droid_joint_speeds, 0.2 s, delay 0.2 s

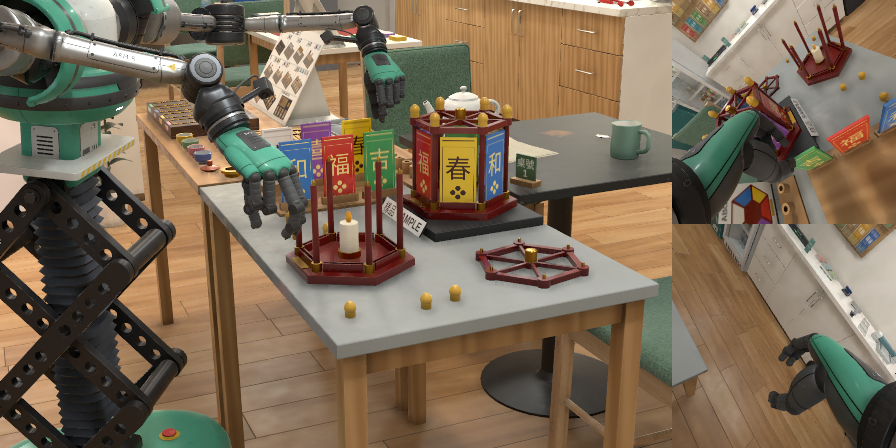R joints -21 107 14 105 65 -53 66, 512 -461 986, 2 -1 -100, 87 -50 2, 50, tips 15 14 124, 24 79 125, 6 80 125, -10 40 66, -22 39 59. L joints 70 66 -62 71 111 -72 -62, 543 390 957, 0 -1 -100, -51 86 -1, 9, tips 15 -29 124, 16 -64 125, 6 -43 75, -10 -40 66, -22 -39 60. Torso joints 277. Base. Camera 830 -1666 1398, -18 93 -32, 98 18 -3

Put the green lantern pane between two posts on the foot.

[0.00, 0.00, 0.00, 0.00, 0.00, 0.00, 0.00, 0.47, 0.000, 0.000, 0.000, 0.000, 0.000, 0.000, 0.000, 0.000, 0.000, 0.000, 0.000, 0.000, 0.000, 0.000, 0.000, 0.00, 0.00, 0.00, 0.00, 0.00, 0.00, 0.00, 0.90, 0.000, 0.000, 0.000, 0.000, 0.000, 0.000, 0.000, 0.000, 0.000, 0.000, 0.000, 0.000, 0.000, 0.000, 0.000, 0.000, 0.000, 0.000, 0.00]
